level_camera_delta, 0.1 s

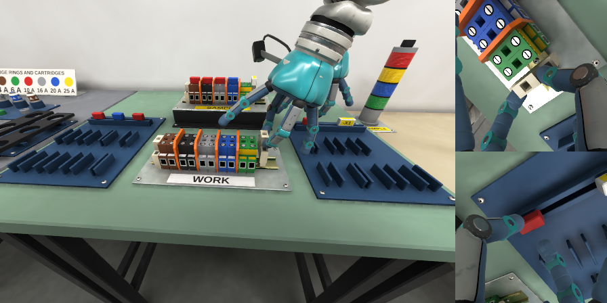R 204 154 380, 0 100 1, 18 1 -98, 22, tips 0 -18 123, 96 0 108, 0 17 123, -90 0 114. L 67 146 244, -34 94 1, 5 1 100, 17, tips 0 15 122, 78 0 121, 0 -15 123, -75 0 122. Base. Head 7 36. Camera 207, 0 59 81, 100 0 0

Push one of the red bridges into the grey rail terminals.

R499512501500500500501t500501500i500500500m500500500r496500497 L496509500498499501485t500474482i500500500m500538468r500500500 B500500500
